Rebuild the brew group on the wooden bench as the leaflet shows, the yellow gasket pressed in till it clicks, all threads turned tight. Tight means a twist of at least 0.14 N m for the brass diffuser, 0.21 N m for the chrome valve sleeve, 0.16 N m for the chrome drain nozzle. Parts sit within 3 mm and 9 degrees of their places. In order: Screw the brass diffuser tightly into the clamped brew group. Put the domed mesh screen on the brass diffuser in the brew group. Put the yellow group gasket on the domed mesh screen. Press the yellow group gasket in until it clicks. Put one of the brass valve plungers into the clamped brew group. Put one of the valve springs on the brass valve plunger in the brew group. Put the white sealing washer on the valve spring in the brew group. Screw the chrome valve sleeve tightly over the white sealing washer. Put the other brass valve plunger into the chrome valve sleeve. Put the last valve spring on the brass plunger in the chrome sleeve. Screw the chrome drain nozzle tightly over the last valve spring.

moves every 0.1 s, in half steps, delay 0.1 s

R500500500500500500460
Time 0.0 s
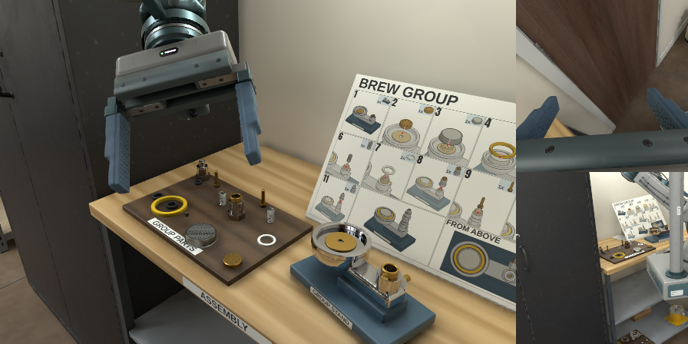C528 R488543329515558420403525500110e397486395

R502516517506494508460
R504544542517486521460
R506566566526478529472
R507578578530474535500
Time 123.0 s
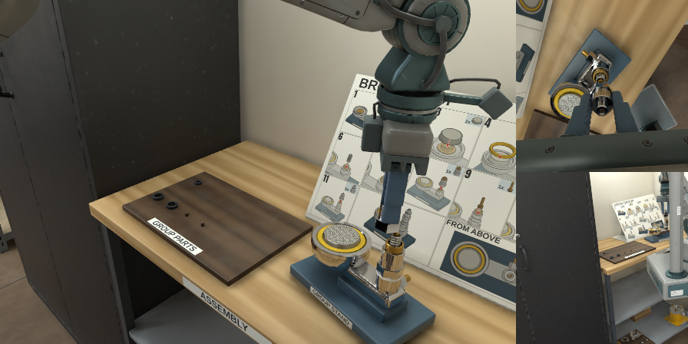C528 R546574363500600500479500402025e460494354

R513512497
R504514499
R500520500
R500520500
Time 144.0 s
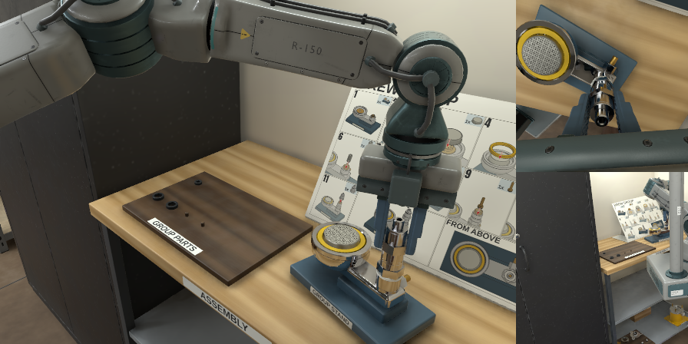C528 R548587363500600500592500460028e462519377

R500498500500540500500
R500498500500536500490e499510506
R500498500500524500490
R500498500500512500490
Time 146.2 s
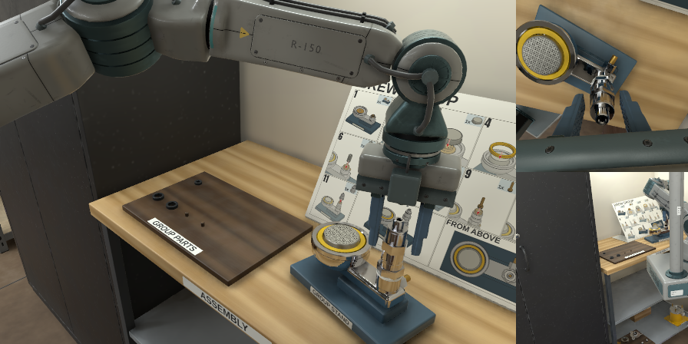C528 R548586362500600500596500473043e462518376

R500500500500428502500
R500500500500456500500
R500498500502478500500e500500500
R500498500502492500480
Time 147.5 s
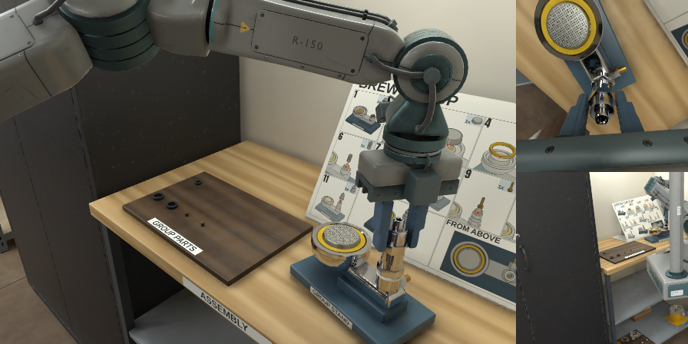C528 R548586363500600500599500516033e462516375

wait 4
R500502498
hold
hold
R500502498500502500511
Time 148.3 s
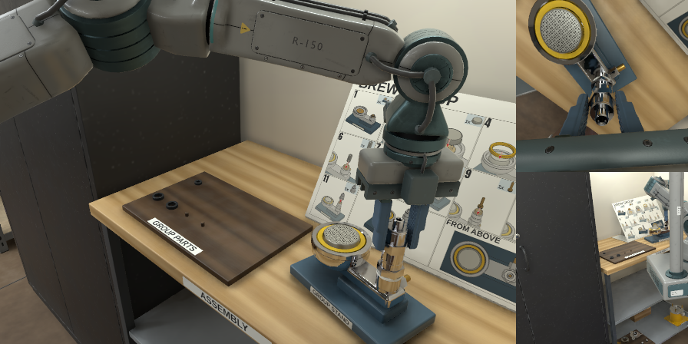C528 R548586363500600500600500509032e462517375

hold
hold
hold
R500488500
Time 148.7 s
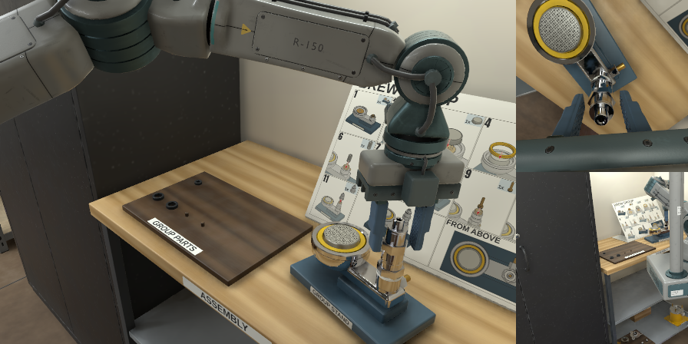C528 R548586363500600500600500508043e462517375

R500466500
R496444499
R490430498500500498500
R472430495502500492500e461450517
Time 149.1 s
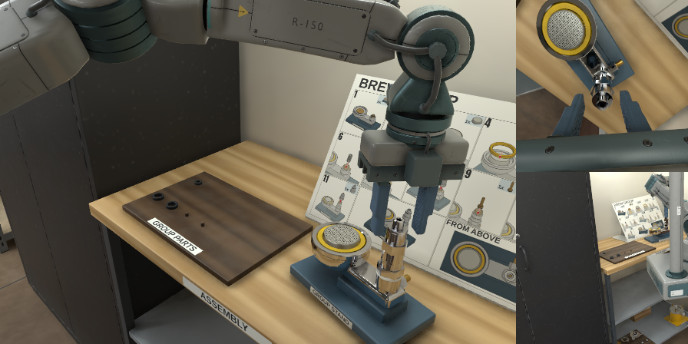C528 R548578362500600500600500508043e461514374

R445440488503500486500e429432538
R427452486504500484536
R426464483504500484500
R438474482501500486500
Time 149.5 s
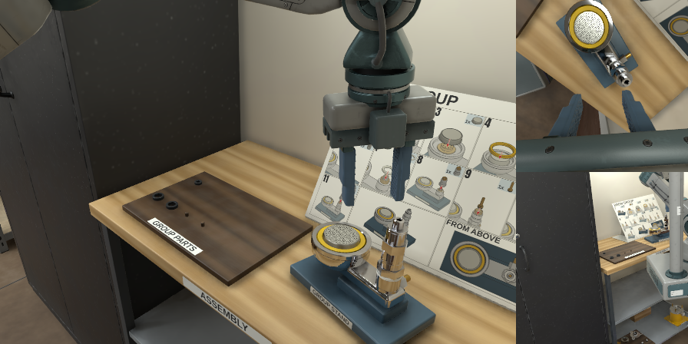C528 R536566360510599503599490508064e448500380

R453482488501500490500
R470488495501500494500
R488496497
hold
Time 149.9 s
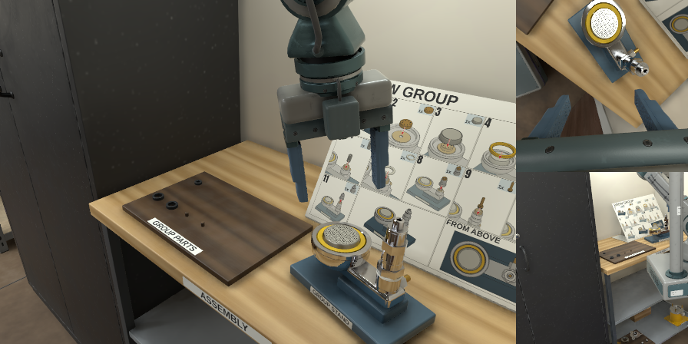C528 R528563358517598504598482508079e435490382

hold
R500500500
hold
hold
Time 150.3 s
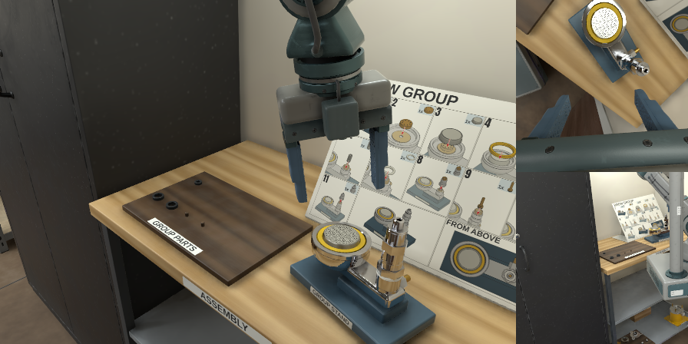C528 R528563358517598504598483508079e435490382

hold
hold
hold
hold
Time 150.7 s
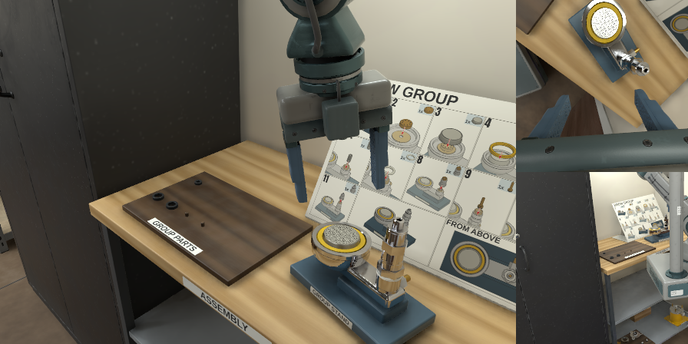C528 R528563358517598504598483508079e435490382

hold
hold
hold
hold
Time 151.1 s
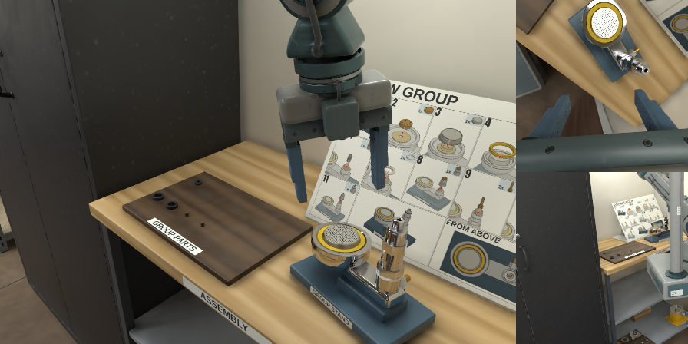C528 R528563358517598504598483508079e435490382

done
